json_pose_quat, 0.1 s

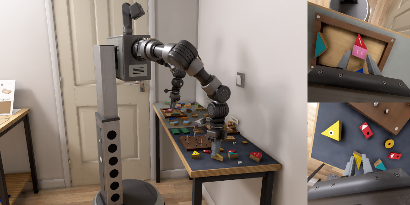R 225 -695 35, 0 0 -100, 92 40 0, 21. L 427 82 42, -21 5 -98, 24 97 0, 47. Base. Camera -476 -1504 527, 41 88 -23, 90 -43 -1
{"right": {"position": [0.225, -0.695, 0.035], "rotation": [0.002, 0.546, 0.838, -0.001], "gripper": 0.021}, "left": {"position": [0.427, 0.082, 0.042], "rotation": [0.106, -0.121, -0.987, -0.012], "gripper": 0.047}, "base": [0.000, 0.000, 0.000]}

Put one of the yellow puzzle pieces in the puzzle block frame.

{"right": {"position": [0.228, -0.687, 0.065], "rotation": [0.002, 0.561, 0.828, -0.001], "gripper": 0.016}, "left": {"position": [0.434, 0.092, 0.070], "rotation": [0.115, -0.094, -0.989, -0.012], "gripper": 0.050}}
